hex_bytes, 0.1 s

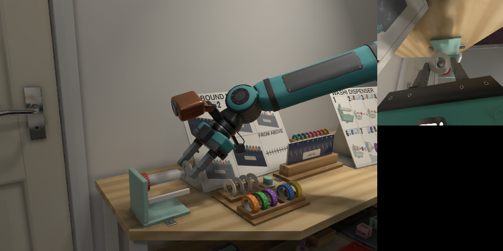R -1 273 696, -66 71 -23, 50 19 -84, 50. Base. Camera 371, 0 22 97, 100 0 0

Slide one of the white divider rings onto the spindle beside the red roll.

7D08038387FF7F0805914800800800
